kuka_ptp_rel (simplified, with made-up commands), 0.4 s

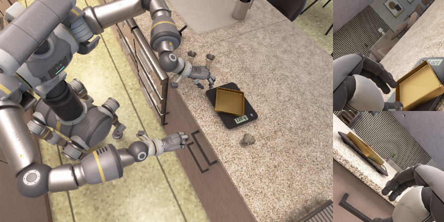R joints 106 31 -97 86 -133 9 -141, 763 41 945, 36 43 -83, 52 64 56, 35, tips 13 16 104, 20 63 105, 5 63 106, -9 34 55, -18 33 50. L joints 137 49 -116 107 37 -75 96, 753 269 1054, 40 20 -89, -80 -40 -45, 20, tips 13 -23 104, 20 -56 105, 5 -55 105, -9 -34 56, -18 -33 50. Torso joints 171. Camera 822 -249 1705, -21 44 -87, 87 49 4

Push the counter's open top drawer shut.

END
